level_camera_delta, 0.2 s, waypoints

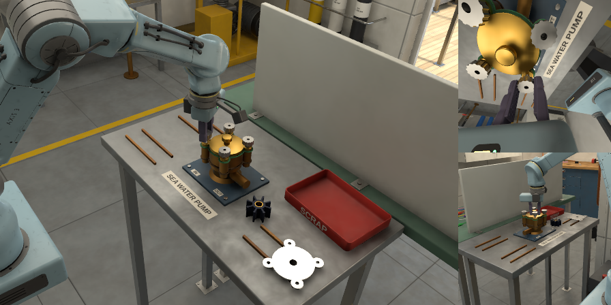R -32 594 847, 0 100 0, -35 0 -94, 25. Base. Camera 717, 3 60 80, 100 -4 0

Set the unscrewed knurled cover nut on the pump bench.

R500499500500500500490 B500500500
